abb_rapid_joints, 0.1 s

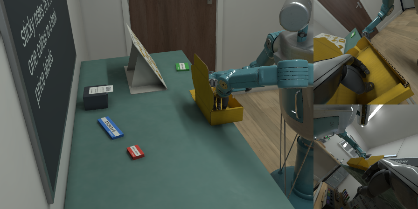R joints 9 41 6 91 139 -79 -95, 443 -265 766, 24 83 -50, 13 48 87, 24, tips 15 27 125, 21 66 125, 4 66 125. L joints 131 30 -121 105 -57 34 153, 507 36 838, 0 1 -100, -13 99 1, 26, tips 15 -26 124, 21 -68 126, 4 -67 125. Torso joints 140. Base. Camera 940 1329 1582, -11 -88 -46, -99 15 -6
T_ROB_R: MoveAbsJ [9.4,41.3,6.4,90.8,139.3,-78.9,-94.7], vmax, fine, tool0;
T_ROB_R: g_MoveTo 24.1;
T_ROB_R: Set_thumb [15.2,27.1,124.6];
T_ROB_R: Set_index [21.2,66.4,125.3];
T_ROB_R: Set_middle [4.2,66.2,125.0];
T_ROB_L: MoveAbsJ [130.8,29.7,-120.6,105.4,-57.2,33.6,153.1], vmax, fine, tool0;
T_ROB_L: g_MoveTo 26.1;
T_ROB_L: Set_thumb [15.0,-26.4,124.3];
T_ROB_L: Set_index [21.3,-68.0,125.5];
T_ROB_L: Set_middle [3.8,-67.0,125.5];
Set_torso [139.7];
Set_base [0.0,0.0,0.0];

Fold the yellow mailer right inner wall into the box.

T_ROB_R: MoveAbsJ [9.3,41.3,6.4,91.3,139.1,-78.4,-94.4], vmax, fine, tool0;
T_ROB_R: g_MoveTo 24.3;
T_ROB_R: Set_thumb [15.0,27.1,123.9];
T_ROB_R: Set_index [21.2,66.5,125.0];
T_ROB_R: Set_middle [4.2,66.6,125.2];
T_ROB_L: MoveAbsJ [130.3,28.7,-122.0,105.3,-58.1,33.7,153.4], vmax, fine, tool0;
T_ROB_L: g_MoveTo 27.4;
T_ROB_L: Set_thumb [14.9,-26.6,124.3];
T_ROB_L: Set_index [21.8,-70.5,126.5];
T_ROB_L: Set_middle [3.8,-66.5,125.8];
